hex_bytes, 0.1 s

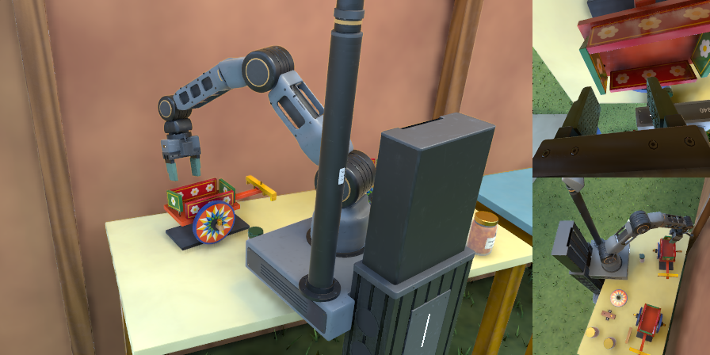R -206 632 1298, 15 95 -27, 82 3 57, 60. Base. Camera 1585, 2 44 90, 100 -4 0

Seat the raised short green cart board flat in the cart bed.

80473D84880183D7F95D7800800800
